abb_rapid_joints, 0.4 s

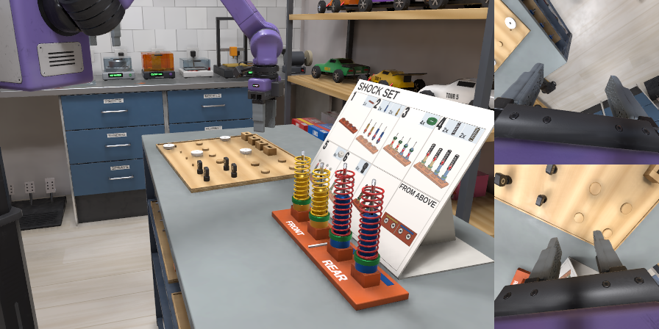R joints 131 0 -36 109 57 -43 37, 413 -455 960, 0 0 -100, 100 -1 0, 50. L joints 155 13 23 102 -4 -72 49, 490 165 1153, 0 0 -100, 0 100 0, 94. Torso joints 837. Base. Camera -593 -950 1220, 83 45 -31, 48 -88 0
T_ROB_R: MoveAbsJ [131.0,0.5,-35.6,109.4,57.1,-42.9,36.6], vmax, fine, tool0;
T_ROB_R: g_MoveTo 49.6;
T_ROB_L: MoveAbsJ [155.0,13.3,23.0,101.8,-4.1,-72.0,48.6], vmax, fine, tool0;
T_ROB_L: g_MoveTo 94.0;
Set_torso [837.1];
Set_base [0.0,0.0,0.0];

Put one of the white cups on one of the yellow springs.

T_ROB_R: MoveAbsJ [124.2,-6.6,-26.2,97.1,54.4,-45.4,34.6], vmax, fine, tool0;
Set_base [0.0,0.1,0.0];
